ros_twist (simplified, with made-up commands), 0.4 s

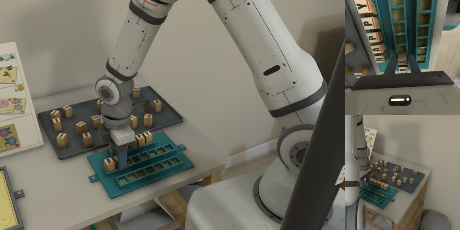R 398 275 38, 0 0 -100, -100 -9 0, 34. Base. Camera -284 480 670, 73 -38 -57, -43 -90 5

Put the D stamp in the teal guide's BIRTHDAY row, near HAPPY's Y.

twist: {linear: {x: 0.012, y: -0.001, z: 0.053}, angular: {x: 0.00, y: 0.00, z: -0.04}}
gripper: {position: 0.034}
cmd_vel: {linear: {x: 0.000, y: 0.000}, angular: {z: 0.000}}
